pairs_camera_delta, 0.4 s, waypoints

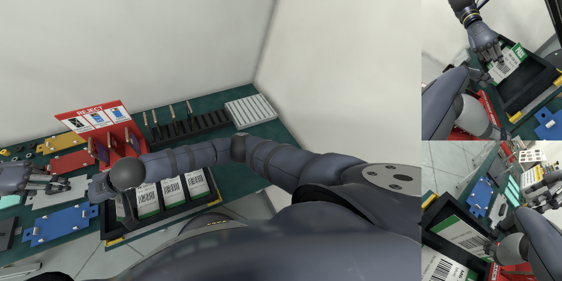R -304 170 505, -14 31 94, -95 22 -21, 0, tips 16 43 123, 17 53 125, 7 45 63, -10 43 56, -22 41 51. L -475 142 455, 17 46 87, -97 24 6, 90, tips 15 6 124, 24 -100 125, 6 -99 125, -10 -40 66, -22 -39 60. Base. Camera 674, 0 -52 -85

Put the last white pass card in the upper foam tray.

R: position x=+7 y=+9 z=+23 rotation rx=-1.9 ry=-2.9 rz=+4.2 thumb thumb_x=+2 thumb_y=+7 thumb_z=-3 index index_x=+1 index_y=-10 index_z=-4 middle middle_x=+0 middle_y=+0 middle_z=+0 ring ring_x=+0 ring_y=-1 ring_z=+0 little little_x=+0 little_y=+0 little_z=+0 | L: position x=+1 y=+0 z=+0 thumb thumb_x=+0 thumb_y=+0 thumb_z=+0 index index_x=+0 index_y=+0 index_z=+0 middle middle_x=+0 middle_y=+0 middle_z=+0 ring ring_x=+0 ring_y=+0 ring_z=+0 little little_x=+0 little_y=+0 little_z=+0 | base forward=+0 left=+0 turn_left=+0.0
